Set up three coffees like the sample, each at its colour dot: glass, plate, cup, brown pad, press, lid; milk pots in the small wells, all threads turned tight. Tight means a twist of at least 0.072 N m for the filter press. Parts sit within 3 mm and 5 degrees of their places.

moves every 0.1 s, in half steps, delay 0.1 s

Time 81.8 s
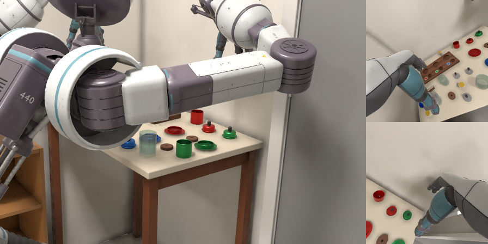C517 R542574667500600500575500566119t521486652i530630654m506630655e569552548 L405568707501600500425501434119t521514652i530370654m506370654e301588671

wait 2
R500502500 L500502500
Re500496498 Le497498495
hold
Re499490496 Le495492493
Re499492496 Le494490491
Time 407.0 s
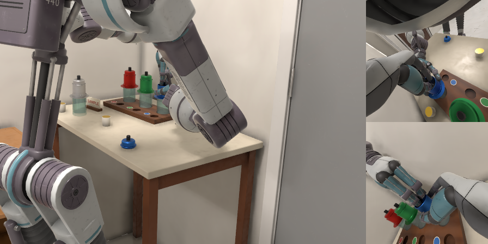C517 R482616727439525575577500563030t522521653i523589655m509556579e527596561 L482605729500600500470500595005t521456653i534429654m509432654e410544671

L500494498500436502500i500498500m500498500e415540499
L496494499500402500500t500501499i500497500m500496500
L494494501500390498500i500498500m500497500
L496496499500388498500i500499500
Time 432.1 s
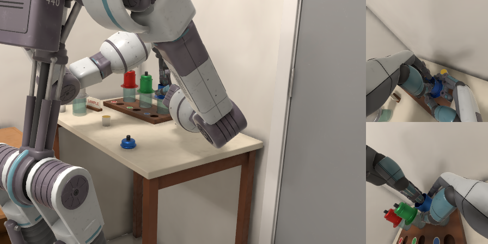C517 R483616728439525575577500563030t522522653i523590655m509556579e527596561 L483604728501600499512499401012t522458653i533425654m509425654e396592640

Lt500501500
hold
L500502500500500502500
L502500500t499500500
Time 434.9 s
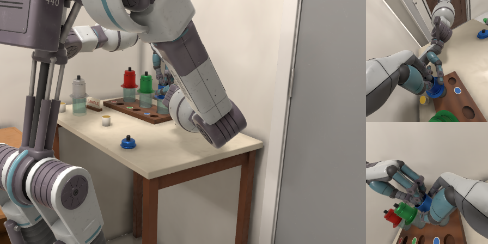C517 R482616727439525575578500563030t522522653i523590655m509556579e527596561 L482606729501600501430500572001t525452652i534430654m508432653e393560666

hold
L500502500
L500502500500502502500
hold
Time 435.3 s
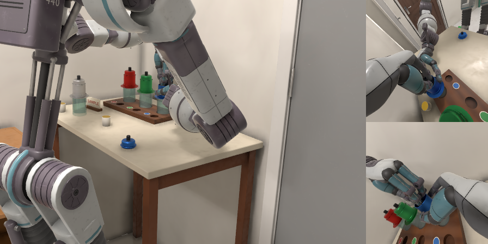C517 R482616727439525575578500563030t522522653i523590655m509556579e527596561 L482606729500600499445501584000t526451652i534429655m508433653e403552669

hold
L500502500t497492497i499506498m500501499
L496502501t496499499i499501499m500497501
L494500501t496506501i500497500m501493502
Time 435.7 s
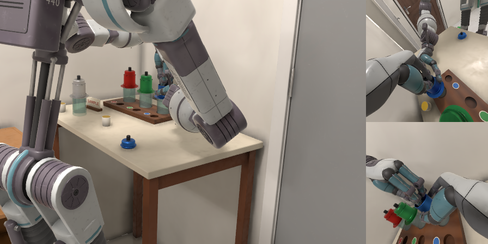C517 R483616727439525575578500563030t522522653i523589655m509556579e527596561 L482606729500600500446500584000t526451652i534429655m508433653e403552669

L496496501t496508501i500496500m501492502
L498494500500474500500t495510501i500497500m501492502
L500492500502432500500t496509501i500496500m501495501e415546487
L496494499502402500500t497507501i500499500m500498500
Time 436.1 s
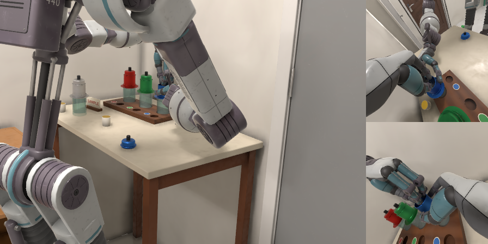C517 R483616728439525575577500563030t522522653i523589655m509556579e527596561 L482605729499600500430499572013t521457652i534425654m509424655e396556668

L496492499500392498500t499507501m500499500
L499496496501390496500t500502500m500501499
L505496495501392496500t501498500e434590437
L505496495502394498500t502496500m500501500e471600426
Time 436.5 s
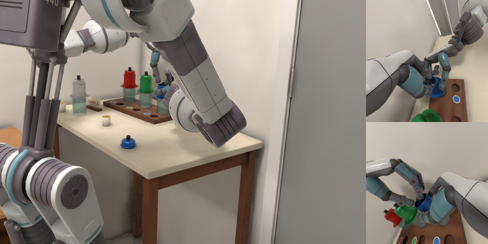C517 R482616728439525575577500563030t522522653i523589655m509556579e527595561 L481603729499600500401499514018t520463653i534424654m509424654e379566663

L505498497502394498500
L502496498502394498500e490564445
L502494498502394498500
L503498496502394500500
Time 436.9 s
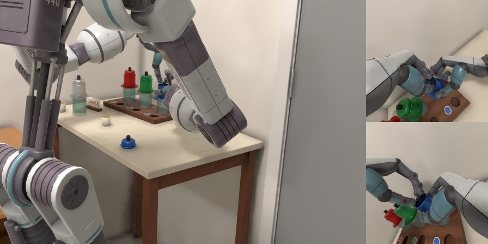C517 R482616728439525575577500563030t522522653i523589655m509556579e527596561 L482603729500600498417499445015t521459653i534425654m509424655e375582650

L504496499504392501500
L504494499504390503500
L502496498504388503500
L502494500504404503500
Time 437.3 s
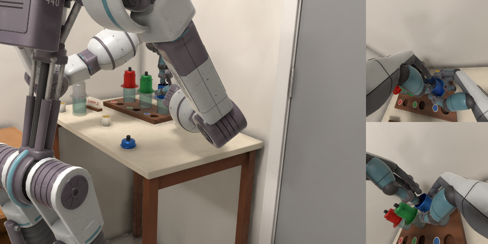C517 R482616728439525575577500563030t522522653i523589655m509556579e527596561 L482602728501600498476498403014t521459653i534425654m509424655e385591642

L502496500504444503500
hold
hold
hold
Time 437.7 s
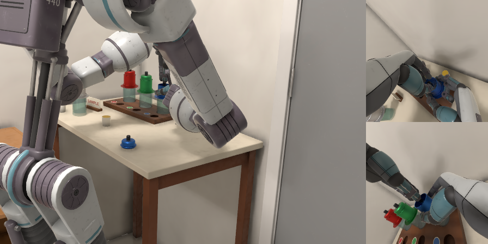C517 R482616728439525575577500563030t522522653i523589655m509556579e527596561 L482601728501600500510500401014t522459653i534425654m509424655e398592639

hold
hold
Lt500501500i500499500
Lt499510502i499488503m499507494
